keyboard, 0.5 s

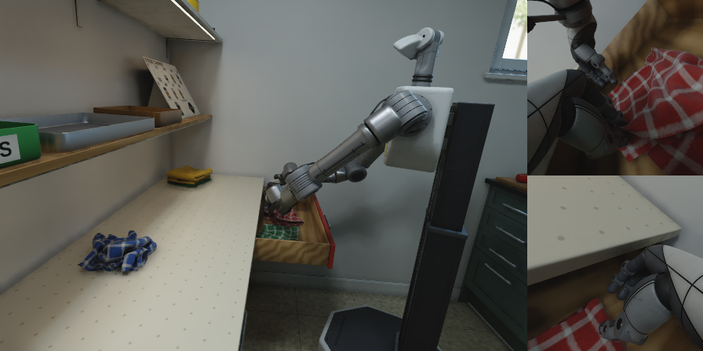R 77 583 1623, -16 98 -9, -50 0 86, 40, tips 14 23 135, 25 79 135, 6 78 136, -11 79 132. L 75 591 1451, -17 93 32, -6 31 -95, 1, tips 17 -39 134, 26 -55 136, 6 -57 136, -11 -52 132. Base. Camera 1313, 2 26 97, 100 -7 0

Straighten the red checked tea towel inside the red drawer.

R> f19 s4 L> x1
